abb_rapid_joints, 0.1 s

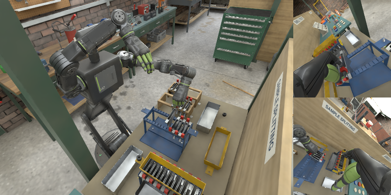R joints 143 11 -89 73 -76 98 -116, 428 9 624, 0 0 -100, 100 0 0, 96, tips 15 -12 123, 21 106 124, 4 106 125, -13 107 122, -28 104 102. L joints 72 38 -50 76 97 -90 -49, 538 180 287, -1 0 -100, -11 99 0, 2, tips 15 -34 124, 16 -58 126, 6 -45 63, -10 -42 56, -22 -41 51. Torso joints 453. Base. Camera 892 -489 1024, -50 55 -67, 77 64 -5
T_ROB_R: MoveAbsJ [142.9,10.7,-89.1,73.4,-76.1,98.0,-116.1], vmax, fine, tool0;
T_ROB_R: g_MoveTo 96.0;
T_ROB_R: Set_thumb [15.0,-12.0,123.1];
T_ROB_R: Set_index [21.1,105.6,124.2];
T_ROB_R: Set_middle [4.0,106.3,125.3];
T_ROB_R: Set_ring [-12.5,106.7,121.6];
T_ROB_R: Set_little [-28.1,104.4,102.2];
T_ROB_L: MoveAbsJ [71.7,37.5,-49.9,76.4,96.9,-89.9,-48.6], vmax, fine, tool0;
T_ROB_L: g_MoveTo 2.2;
T_ROB_L: Set_thumb [14.8,-34.2,124.0];
T_ROB_L: Set_index [16.0,-58.2,125.8];
T_ROB_L: Set_middle [6.0,-44.6,62.6];
T_ROB_L: Set_ring [-10.3,-42.2,56.2];
T_ROB_L: Set_little [-21.7,-41.4,51.0];
Set_torso [453.3];
Set_base [0.0,0.0,0.0];

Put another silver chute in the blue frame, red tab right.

T_ROB_R: MoveAbsJ [142.9,10.8,-89.1,73.5,-76.1,98.0,-116.1], vmax, fine, tool0;
T_ROB_R: Set_thumb [14.9,-12.0,123.1];
T_ROB_L: MoveAbsJ [68.9,37.9,-49.9,76.8,96.0,-87.7,-50.2], vmax, fine, tool0;
T_ROB_L: g_MoveTo 0.0;
T_ROB_L: Set_thumb [16.0,-45.1,121.2];
T_ROB_L: Set_index [17.8,-46.6,121.8];
T_ROB_L: Set_middle [5.9,-44.5,63.2];
T_ROB_L: Set_ring [-10.1,-42.1,56.4];
T_ROB_L: Set_little [-21.1,-41.0,51.4];
Set_base [0.1,-0.1,0.0];
